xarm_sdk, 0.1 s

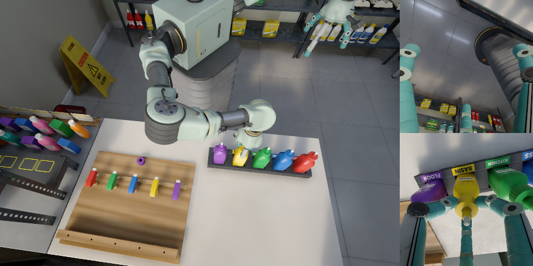R 479 -198 163, 0 0 -100, 100 -9 0, 31, tips 0 -23 146, 21 12 146, -20 12 146. L 452 200 415, 0 0 -100, 0 -100 0, 142, tips 0 82 147, 71 -41 147, -71 -41 147. Base. Camera 581 -548 879, -34 34 -88, 72 69 -1
right.set_servo_cartesian([478.8, -197.7, 162.9, -179.9, 0.3, 85.0])
right.set_gripper_position(186)
right.move_thumb(0.0, -23.1, 146.4)
right.move_index(20.9, 11.8, 146.1)
right.move_middle(-20.2, 12.2, 146.4)
left.set_servo_cartesian([451.5, 200.2, 415.4, -180.0, 0.1, 0.0])
left.set_gripper_position(850)
left.move_thumb(0.0, 82.0, 146.6)
left.move_index(71.1, -41.0, 146.5)
left.move_middle(-71.1, -41.0, 146.5)
base.move(0.0, 0.0, 0.0)

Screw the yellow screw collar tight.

right.set_servo_cartesian([479.3, -198.4, 161.1, -179.9, 0.3, 65.7])
right.set_gripper_position(89)
right.move_thumb(0.0, -9.3, 140.1)
right.move_index(3.4, 1.8, 137.1)
right.move_middle(-2.5, 1.0, 136.6)
left.set_servo_cartesian([451.7, 200.3, 415.3, -180.0, 0.1, 0.0])
